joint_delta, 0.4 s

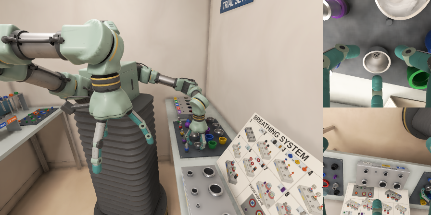R joints 5 121 3 110 -91 105 76, 330 -463 336, 0 0 -100, 0 100 0, 142, tips 0 -82 147, 71 41 147, -71 41 147. L joints 72 16 -84 93 -144 112 106, 480 22 33, 0 0 -100, 40 91 0, 58, tips 0 37 146, 32 -18 146, -32 -18 146. Torso joints 365. Base. Camera 558 -761 583, -31 87 -39, 95 31 -5

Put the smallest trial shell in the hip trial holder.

L500500500500500500500488t500494500i494503500m506503500 B500500500
